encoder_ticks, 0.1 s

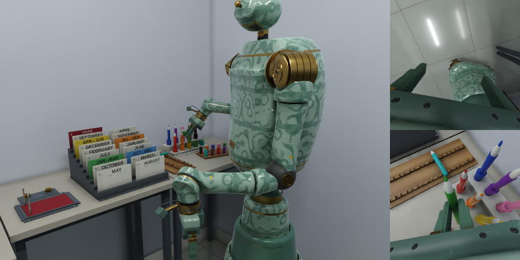R joints -37 25 53 108 88 -74 -31, 233 -577 912, 61 -2 -79, 18 -97 16, 15. L joints 2 -1 2 98 39 -119 38, 355 247 775, 0 0 -100, 0 -100 0, 110. Torso joints 412. Base. Camera 474 1032 1321, -17 -96 -23, -98 18 -1
1623,2335,2649,3275,3053,1205,1696,15,2075,2037,2070,3162,2496,696,2482,110,412,0,0,2048

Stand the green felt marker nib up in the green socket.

1630,2291,2728,3189,3203,1219,1527,0,2075,2037,2070,3162,2495,697,2482,110,412,0,0,2048
